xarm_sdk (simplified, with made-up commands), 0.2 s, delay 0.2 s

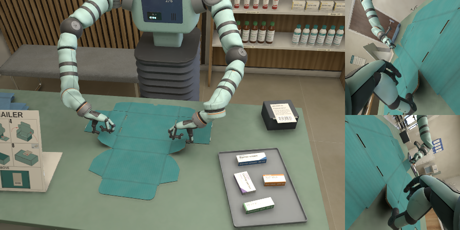R 598 -159 39, 32 19 -93, 0 98 20, 29, tips 15 9 92, 13 65 91, 6 37 62. L 598 151 40, 31 -19 -93, 0 98 -20, 29, tips 14 -9 92, 13 -66 91, 5 -37 62. Base. Camera 1462 311 967, -73 -15 -67, -17 98 -4
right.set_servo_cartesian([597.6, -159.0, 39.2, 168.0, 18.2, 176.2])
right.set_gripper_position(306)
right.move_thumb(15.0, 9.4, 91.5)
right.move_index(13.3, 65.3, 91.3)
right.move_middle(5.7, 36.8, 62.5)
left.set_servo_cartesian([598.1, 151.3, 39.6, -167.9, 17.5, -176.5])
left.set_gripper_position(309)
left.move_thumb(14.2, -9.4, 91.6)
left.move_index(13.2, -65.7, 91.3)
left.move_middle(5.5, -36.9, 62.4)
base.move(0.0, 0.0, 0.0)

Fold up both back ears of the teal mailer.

right.set_servo_cartesian([597.1, -117.1, 65.5, 163.3, 17.6, 174.6])
right.set_gripper_position(217)
right.move_thumb(14.5, 17.9, 88.2)
right.move_index(13.2, 65.7, 91.8)
right.move_middle(5.7, 36.8, 62.6)
left.set_servo_cartesian([597.8, 110.6, 66.2, -163.0, 17.1, -175.1])
left.set_gripper_position(226)
left.move_thumb(14.9, -17.7, 88.3)
left.move_index(12.9, -65.7, 91.8)
left.move_middle(5.7, -36.9, 62.6)
base.move(-0.1, -0.2, 0.0)
